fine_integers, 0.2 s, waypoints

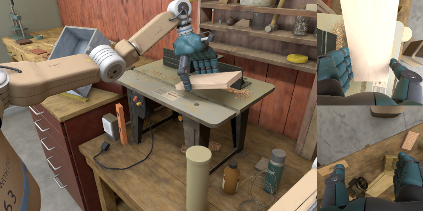R 664 -241 308, 0 0 -100, 0 100 0, 156, tips 0 -96 181, 43 93 184, 14 93 184, -14 93 184, -43 93 184. L 718 402 481, 21 -21 -95, -84 -54 -6, 113, tips 0 71 180, 43 -68 184, 14 -68 184, -14 -68 184, -43 -68 184. Camera 306 -434 869, 24 84 -48, 95 -30 -5
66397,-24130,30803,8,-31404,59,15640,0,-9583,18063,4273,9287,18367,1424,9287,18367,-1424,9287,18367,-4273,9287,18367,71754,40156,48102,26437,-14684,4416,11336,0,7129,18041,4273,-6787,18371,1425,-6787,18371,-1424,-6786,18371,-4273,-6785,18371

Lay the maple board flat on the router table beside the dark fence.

66415,-24104,30807,7,-31395,49,15640,0,-9581,18064,4273,9284,18368,1425,9284,18368,-1424,9284,18368,-4273,9284,18368,72134,40474,46318,26531,-15712,2660,9889,0,4095,18008,4273,-5374,18463,1424,-5375,18463,-1424,-5374,18463,-4273,-5373,18463
